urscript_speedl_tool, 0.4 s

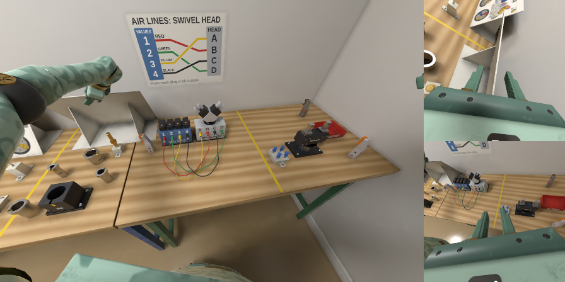R 382 98 249, -40 64 65, 85 0 52, 26. L -531 297 560, -79 58 18, -15 -49 86, 48. Base. Camera 1434, 0 71 70, 100 0 0

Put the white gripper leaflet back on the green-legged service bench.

speedl(in_tool([0.000, 0.000, 0.000, 0.00, 0.00, 0.00]), a=5) # right
rq_move(196) # right
speedl(in_tool([0.001, -0.001, 0.002, -0.01, 0.00, -0.02]), a=5) # left
rq_move(184) # left
set_base([0.000, 0.000, 0.000])
